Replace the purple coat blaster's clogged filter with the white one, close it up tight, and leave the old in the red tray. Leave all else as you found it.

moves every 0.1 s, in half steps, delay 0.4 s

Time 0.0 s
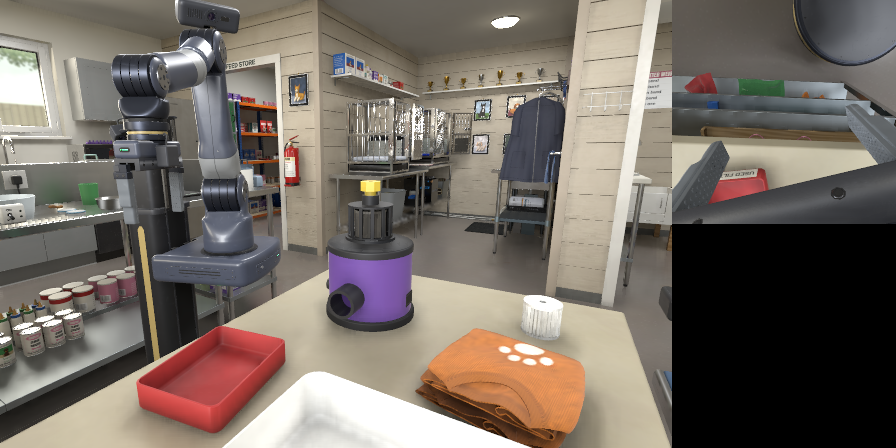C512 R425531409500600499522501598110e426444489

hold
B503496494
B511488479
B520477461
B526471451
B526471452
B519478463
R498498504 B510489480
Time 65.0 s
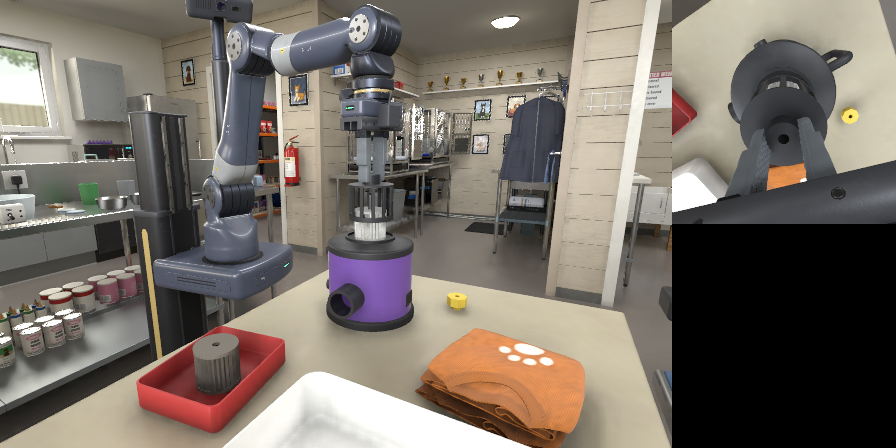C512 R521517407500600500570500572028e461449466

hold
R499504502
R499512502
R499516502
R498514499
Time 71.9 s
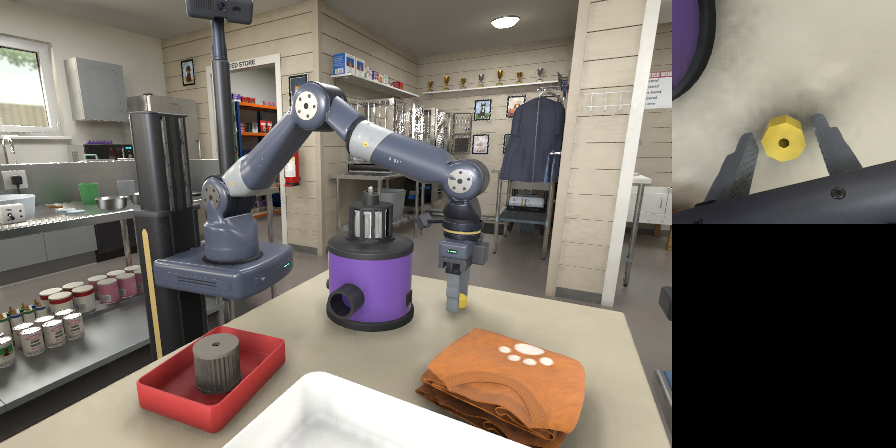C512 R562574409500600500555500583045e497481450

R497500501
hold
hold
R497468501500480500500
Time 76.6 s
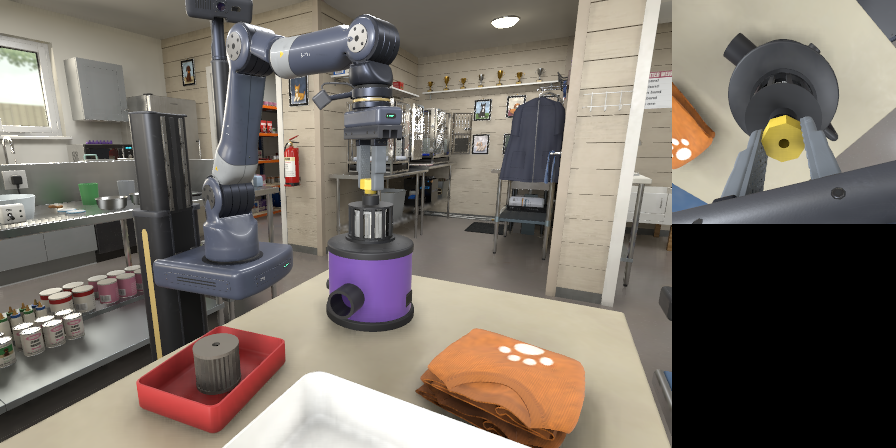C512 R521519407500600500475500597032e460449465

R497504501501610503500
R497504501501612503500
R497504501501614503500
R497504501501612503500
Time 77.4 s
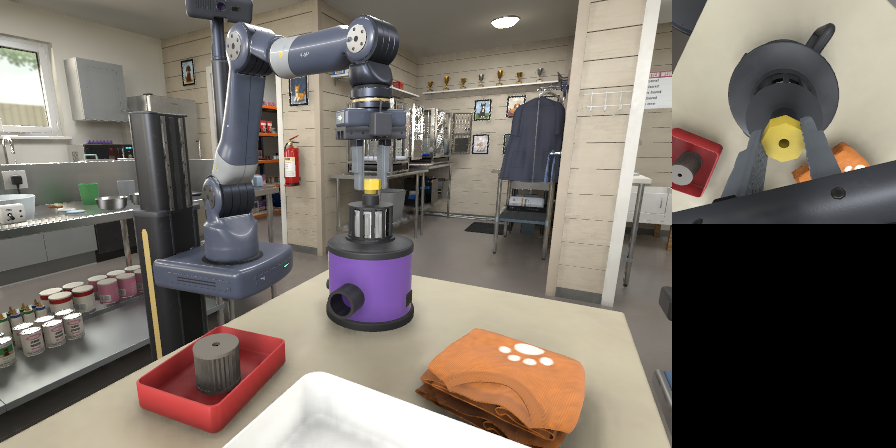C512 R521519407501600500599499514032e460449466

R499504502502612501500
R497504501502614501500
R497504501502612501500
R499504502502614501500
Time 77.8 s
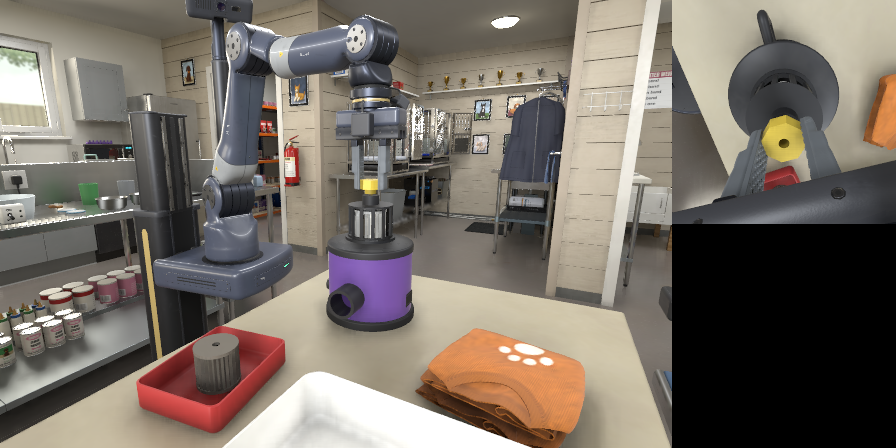C512 R521519407500600499577499436032e460449466

R499504502502612501500
R499504502502604501500
R499504502502566501500
hold
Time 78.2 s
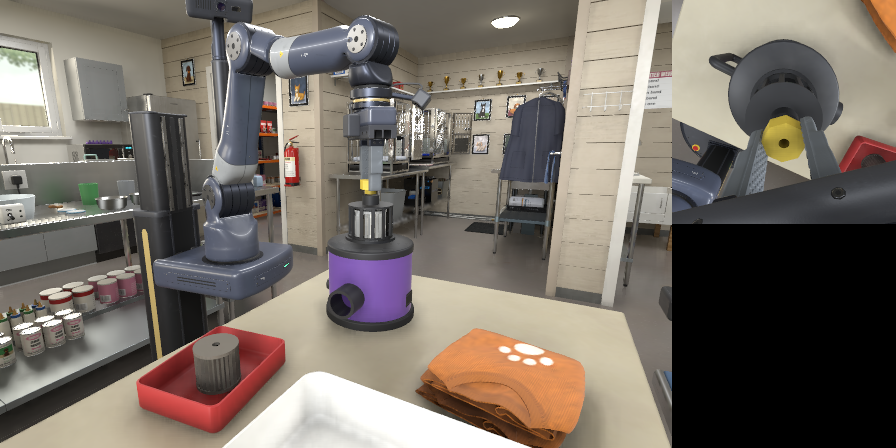C512 R521519407500600499503499400032e460449466

hold
hold
R499504502502502501514
hold
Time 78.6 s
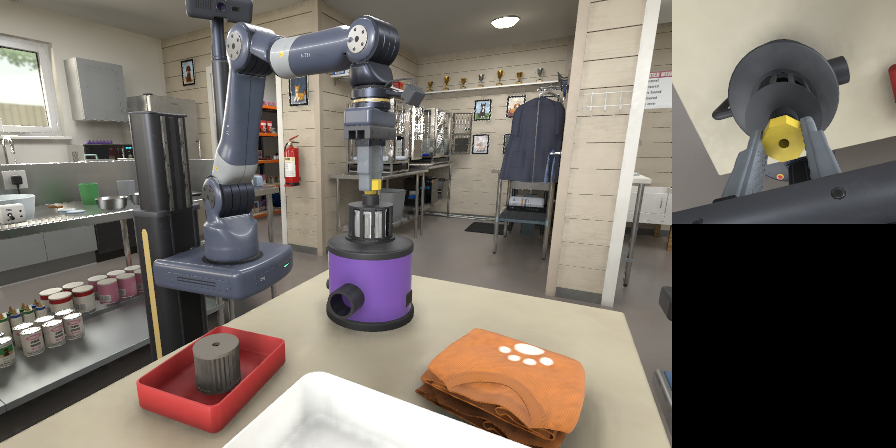C512 R521519407500600499446499416032e460449466

hold
hold
R498496499501474498500
R498496499501428498500
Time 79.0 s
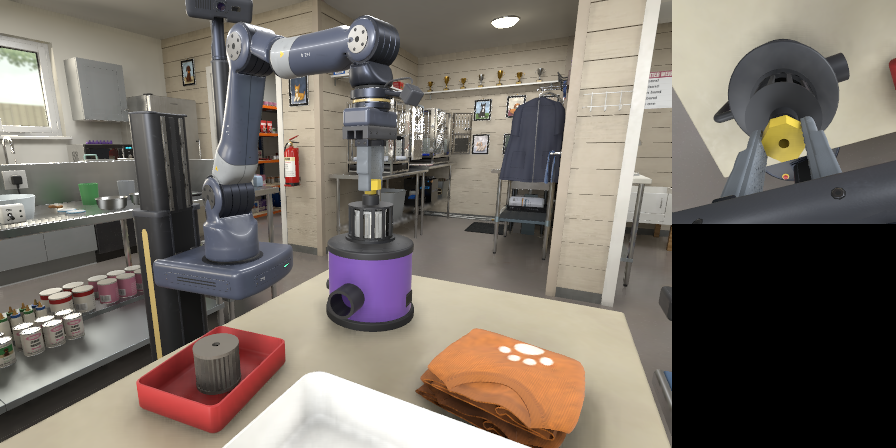C512 R521520407500600500445499416042e461449466

R498496499500396500500
R499498502500386500500
R499498502501386498500
R497498501501386498500
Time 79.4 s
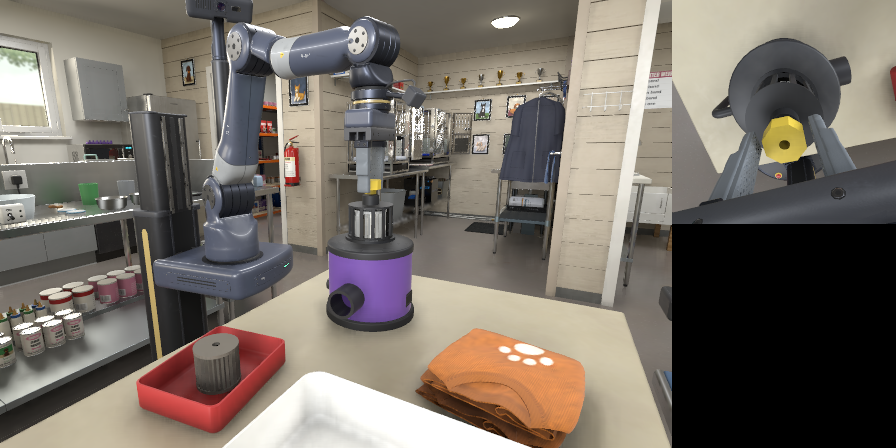C512 R521520407500600500467500406046e461449465

R498500499500388500500
R500500500500386500500
R500500500501388498500
R497498501501386498500
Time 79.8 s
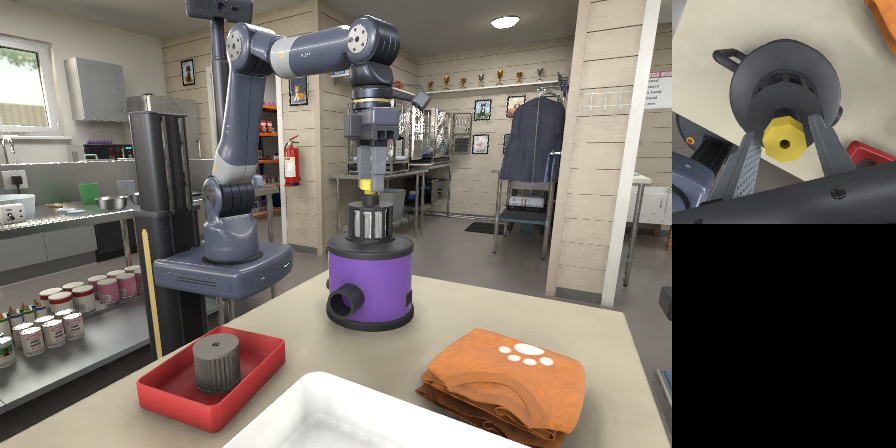C512 R521519407500600500559500419046e460449465

R497498501500386500500
R499498502500386500500
R500500500500386500500
R498500499501386498500
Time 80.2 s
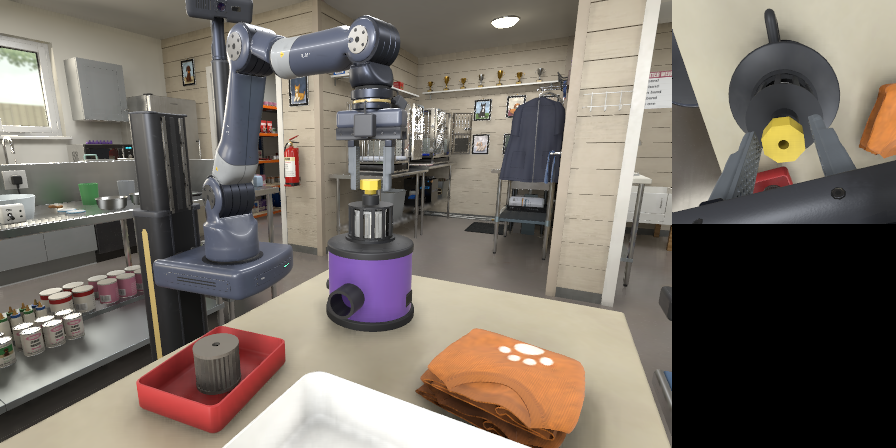C512 R521520407500600500598500480046e460449465

R498500499501386498500
R497498501500386500500
R499498502500386500500
R499498502500386500500
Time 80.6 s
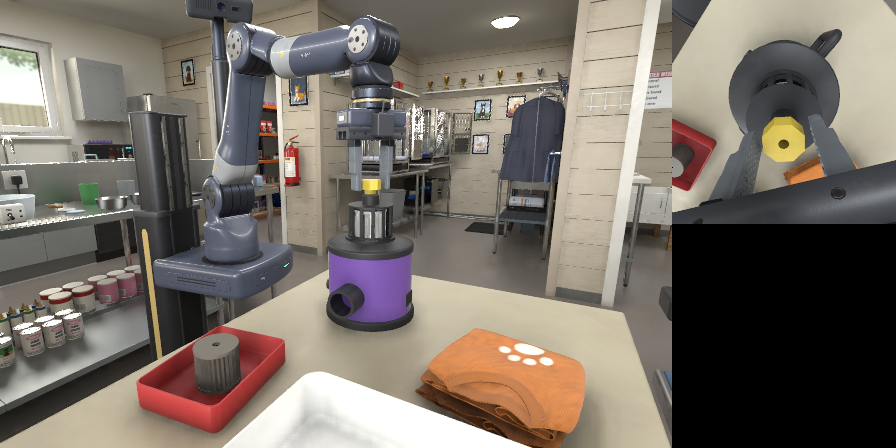C512 R521520407500600500579500561046e461449465

R500500500500386500500
R498500499500386500500
R498500499501386498500
R497498501501390498500
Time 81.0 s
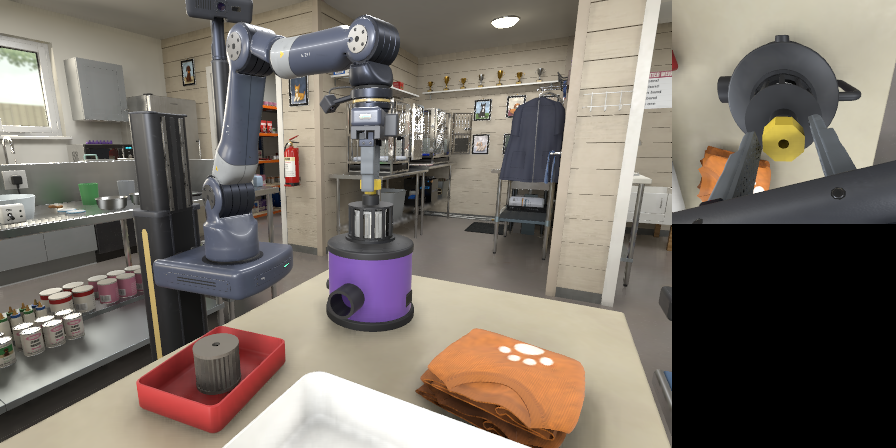C512 R521519407500600500505500600046e461449465

R499498502500410500460
R499500502500458500460
R500500500500490500460
R498498499500500500463
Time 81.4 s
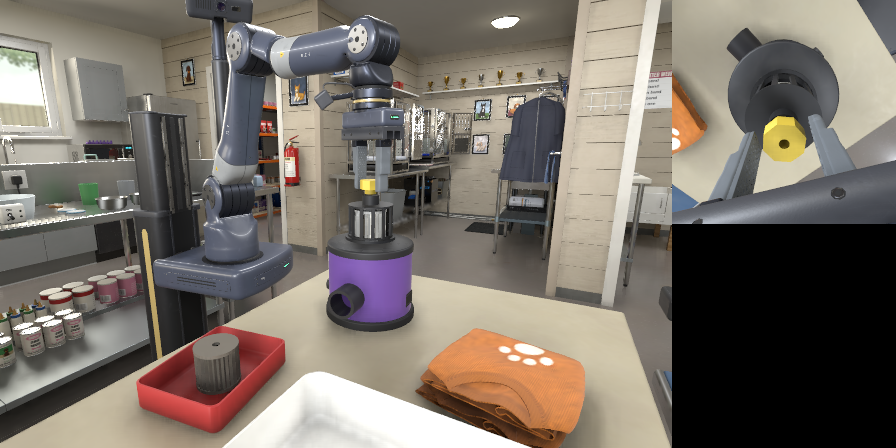C512 R521519407500600500428500569046e460449465

hold
hold
R498498499500526500500
R498498499500572500500
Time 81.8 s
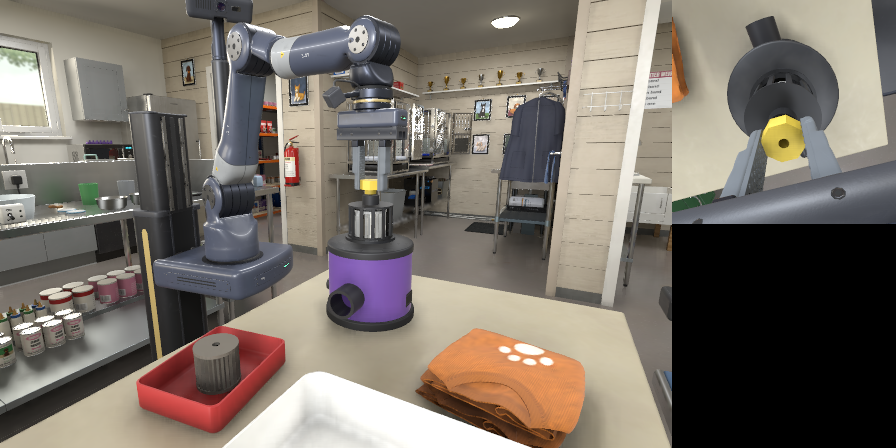C512 R521520407500600500416500554033e461449465

R498498499500602500500
R497498501499612502500
R497498501499614502500
R497498501499616502500
R497498501499616502500
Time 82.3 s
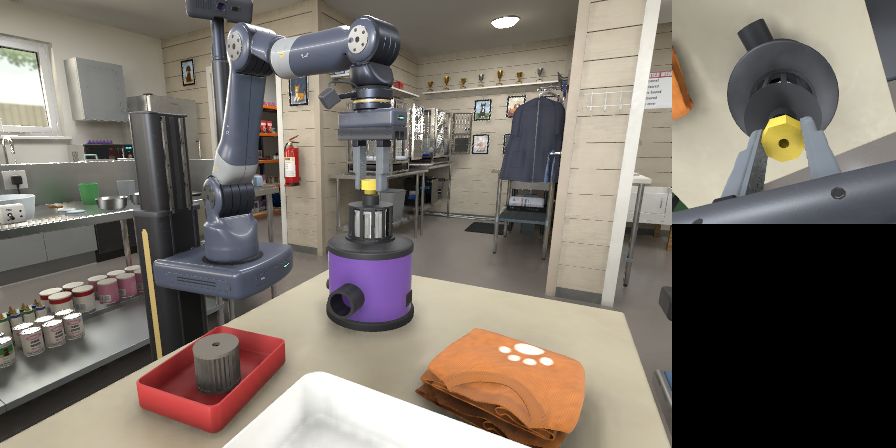C512 R521520407500600500440500580032e461449465

R497498501499612502500
R497498501499610502500
R497498501501612503500
R497498501501614503500
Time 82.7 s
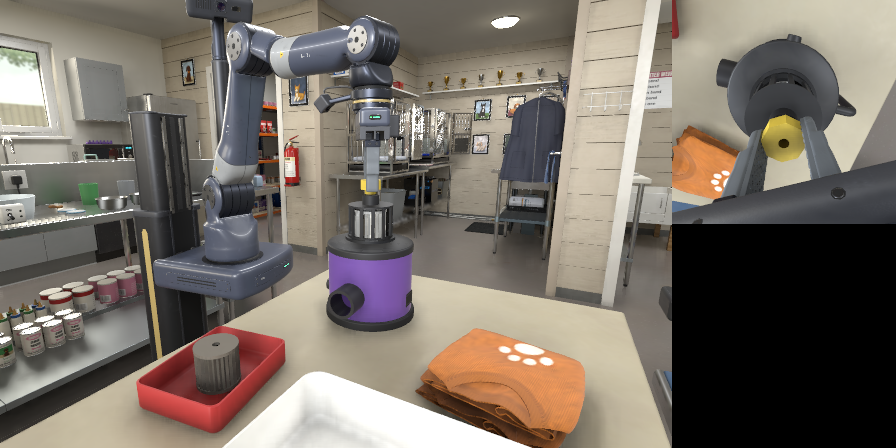C512 R521520407501600500522500598032e460449465

R497498501501612503500
R499498502501614503500
R499498502501612503500
R499498502501614503500
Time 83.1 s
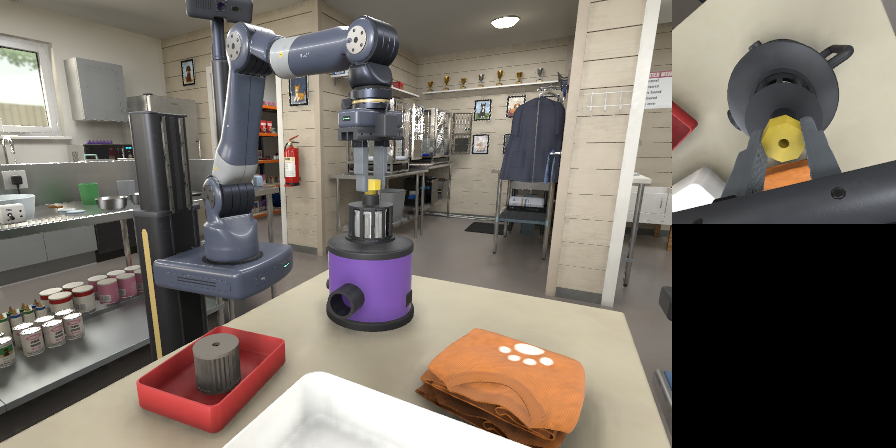C512 R521520407501600500588499548032e460449466

R499498502501612503500
R499498502501614503500
R499498502502614501500
R499498502502616501500
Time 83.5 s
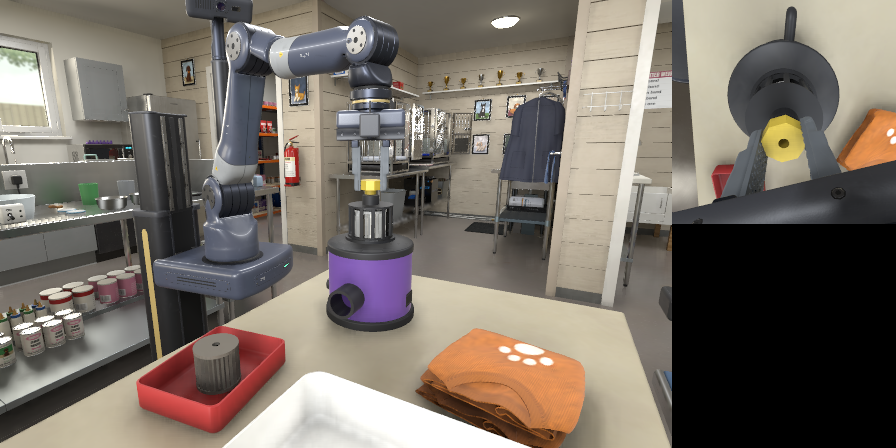C512 R521520407501600499594499466032e460449466

R499498502502614501500
R499498502502614501500
R499498502502614501500
R499498502502588501500
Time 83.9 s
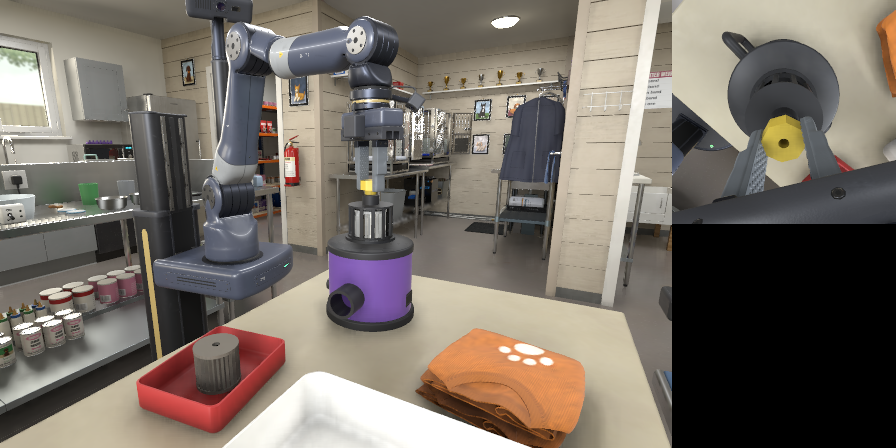C512 R521520407501600499535499407032e460449466

R500498500502544501500
hold
hold
R500498500502500501514
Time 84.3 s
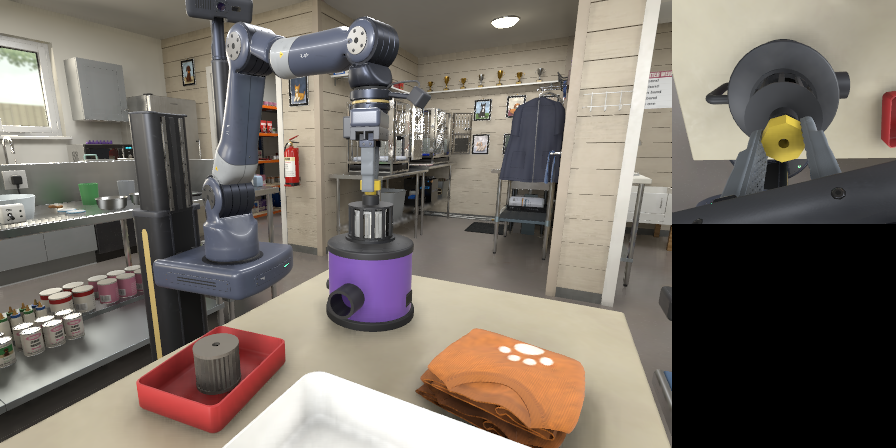C512 R521520407500600499450499413032e460449466

hold
hold
hold
R497500501501492498500
